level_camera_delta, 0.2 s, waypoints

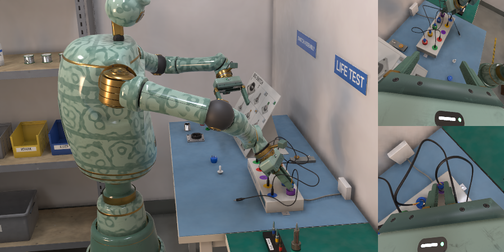R 312 814 1547, 60 76 -24, -37 0 -93, 15. L 160 651 1953, 25 64 -73, -95 0 -32, 100. Base. Camera 898, -2 35 93, 100 4 0

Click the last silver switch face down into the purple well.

R500500500500500500485 L500500500
